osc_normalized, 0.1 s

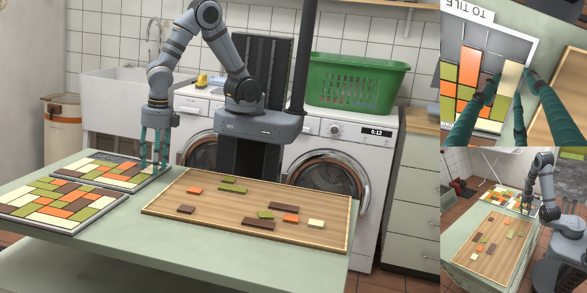R 425 -190 31, 0 0 -100, -87 50 0, 58. Camera 1891 456 573, -92 -27 -27, -31 95 9

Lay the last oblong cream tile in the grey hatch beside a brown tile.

[0.002, 0.000, -0.004, 0.000, 0.000, 0.000, -0.07]
